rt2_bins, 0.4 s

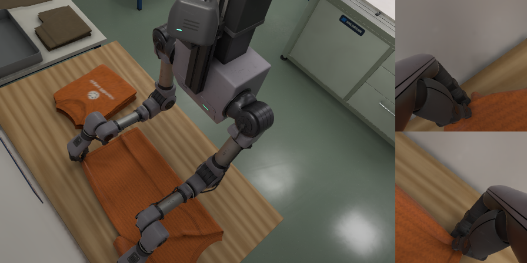R 472 -255 32, 5 0 -100, 100 0 5, 0, tips 13 38 124, 21 49 125, 5 51 126, -11 47 122, -28 49 110. L 566 254 68, 6 0 -100, -100 -1 -6, 0, tips 14 -38 125, 21 -51 126, 5 -49 127, -11 -47 122, -28 -48 109. Base. Camera 649 446 1362, -45 -31 -84, -75 65 16

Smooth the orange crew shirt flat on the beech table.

0 121 128 137 128 122 128 255 128 128 128 128 128 128 128 128 128 128 128 128 128 128 128 107 128 152 129 123 127 255 128 128 128 128 128 128 128 128 128 128 128 128 128 128 128 128 128 128
